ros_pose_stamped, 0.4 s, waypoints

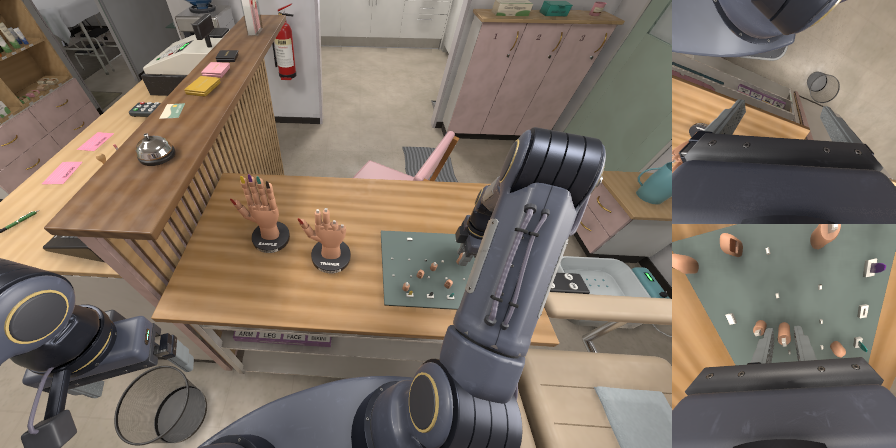R 402 -507 40, 1 0 -100, -90 43 0, 29. L 221 213 292, 0 0 -100, 0 100 0, 110. Camera 46 -22 738, 63 -18 -76, -27 -96 0
right_pose: {position: {x: 0.4017, y: -0.5073, z: 0.0399}, orientation: {x: -0.535, y: 0.845, z: -0.001, w: 0.003}}
right_gripper: {position: 0.0286}
left_pose: {position: {x: 0.2208, y: 0.2131, z: 0.2919}, orientation: {x: 0.000, y: -1.000, z: 0.000, w: 0.001}}
left_gripper: {position: 0.1100}

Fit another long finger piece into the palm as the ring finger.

right_pose: {position: {x: 0.4020, y: -0.5070, z: 0.0401}, orientation: {x: -0.535, y: 0.845, z: -0.001, w: 0.003}}
right_gripper: {position: 0.0000}
left_pose: {position: {x: 0.2206, y: 0.2131, z: 0.2918}, orientation: {x: 0.000, y: -1.000, z: 0.000, w: 0.001}}
